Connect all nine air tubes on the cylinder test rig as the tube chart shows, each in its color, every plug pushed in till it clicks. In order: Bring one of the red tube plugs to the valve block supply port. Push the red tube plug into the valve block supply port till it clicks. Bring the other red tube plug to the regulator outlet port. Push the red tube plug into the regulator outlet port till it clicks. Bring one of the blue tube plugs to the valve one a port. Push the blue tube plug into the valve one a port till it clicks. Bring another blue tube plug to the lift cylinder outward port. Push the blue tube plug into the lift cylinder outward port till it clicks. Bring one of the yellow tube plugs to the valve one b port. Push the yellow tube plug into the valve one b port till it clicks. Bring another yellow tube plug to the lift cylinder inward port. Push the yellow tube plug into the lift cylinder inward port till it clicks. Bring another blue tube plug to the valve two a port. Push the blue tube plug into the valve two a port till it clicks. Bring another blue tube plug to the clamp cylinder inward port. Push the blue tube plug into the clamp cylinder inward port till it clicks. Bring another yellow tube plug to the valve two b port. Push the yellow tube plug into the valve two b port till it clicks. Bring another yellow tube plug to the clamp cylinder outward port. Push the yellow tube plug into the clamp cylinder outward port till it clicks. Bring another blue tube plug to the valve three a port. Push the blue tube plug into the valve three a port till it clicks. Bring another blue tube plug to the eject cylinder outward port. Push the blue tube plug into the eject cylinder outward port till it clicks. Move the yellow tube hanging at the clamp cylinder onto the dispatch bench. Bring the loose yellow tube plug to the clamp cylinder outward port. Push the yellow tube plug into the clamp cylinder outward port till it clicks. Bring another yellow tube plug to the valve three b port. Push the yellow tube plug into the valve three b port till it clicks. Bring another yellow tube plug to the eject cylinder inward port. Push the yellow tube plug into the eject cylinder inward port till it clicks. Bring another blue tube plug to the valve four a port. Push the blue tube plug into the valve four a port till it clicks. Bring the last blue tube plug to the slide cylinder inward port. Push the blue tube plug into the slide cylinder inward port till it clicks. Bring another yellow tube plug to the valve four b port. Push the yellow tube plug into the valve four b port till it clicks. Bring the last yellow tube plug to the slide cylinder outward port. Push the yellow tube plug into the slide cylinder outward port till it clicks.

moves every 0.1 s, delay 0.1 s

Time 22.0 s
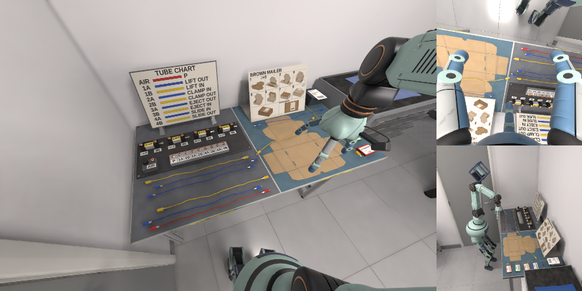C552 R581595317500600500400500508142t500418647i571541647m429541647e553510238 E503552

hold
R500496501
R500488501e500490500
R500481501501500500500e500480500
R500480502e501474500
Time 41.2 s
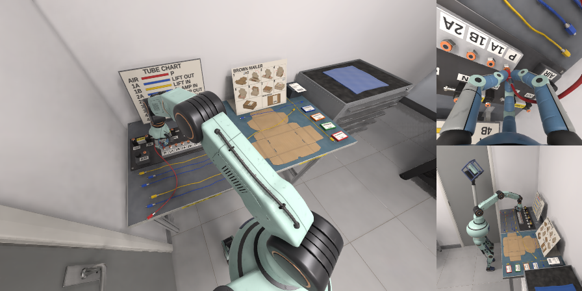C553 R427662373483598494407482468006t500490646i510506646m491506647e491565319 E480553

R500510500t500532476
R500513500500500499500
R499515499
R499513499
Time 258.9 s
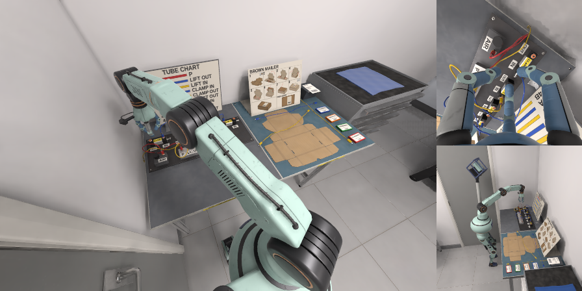C553 R423635375494600495468503595033t500475647i521512647m479512646e487567317 E480553

R499514505496516503500
R498514504496517504500
R498514503496517504500
R499514502497516503500
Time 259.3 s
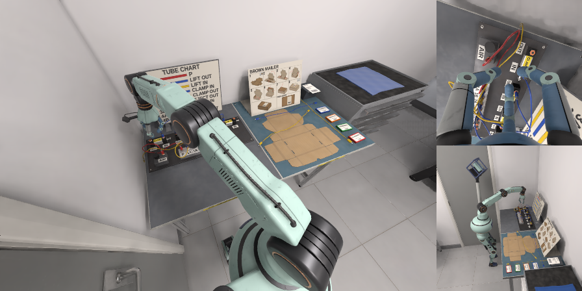C553 R422641377488599491493508599033t500475647i521512647m479512646e489571319 E480553

R498515501497516503500
R497515500497515503500
R497517500498509502500
R496519499
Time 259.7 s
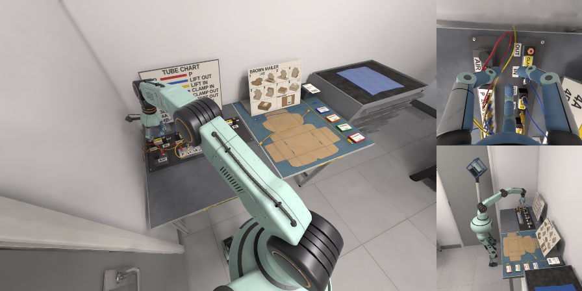C553 R421647377481598490516513598033t500475647i521512647m479512646e490570320 E480553

R497516499
R498511499
R499506499
hold
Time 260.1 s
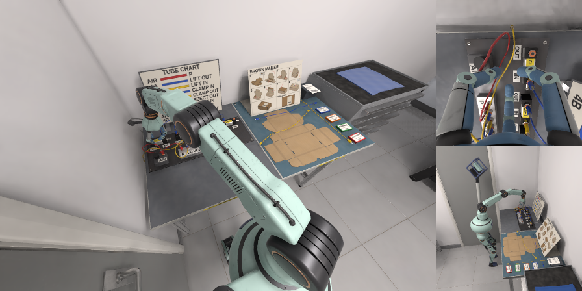C553 R420654377480597490519514597033t500475647i521512647m479512646e489573321 E480553

hold
hold
hold
R500505500501499502500
R501511500503498503500
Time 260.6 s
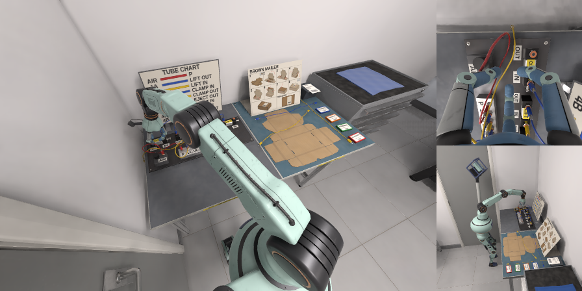C553 R419655377480597490518514597033t500475647i521512647m479512646e489573321 E480553

R502516499505498505500
R501518499506497506500
R500520499506496507500
R498522499507496507500
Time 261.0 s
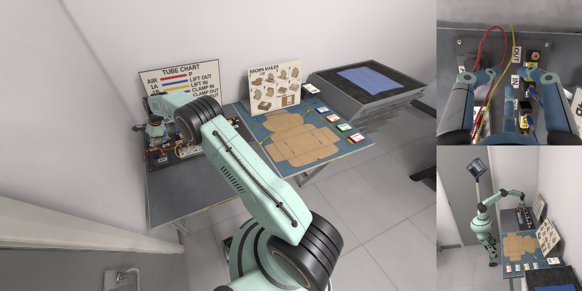C553 R419662377473596496513508599033t500475647i521512647m479512646e490569320 E480553

R497520499
R496517499502499502500
R497513500
R498509500
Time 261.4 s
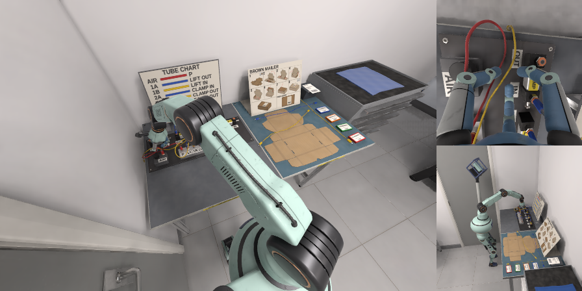C553 R418670377468595500510503599033t500475647i521512647m479512646e490569320 E480553

R498504500
R499503500
hold
hold
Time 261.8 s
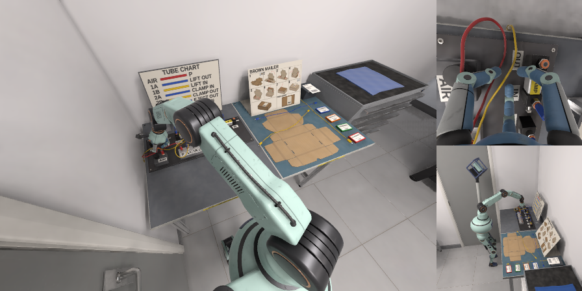C553 R418672377467595500510503599033t500475647i521512647m479512646e489571321 E480553

Rt500501500
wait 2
R499501500t500505500i495497500m504498500
R499502500500500499500t500505500
R499503500t500505500i495497500m504498500
R499502500t500505500i495497500m504498500
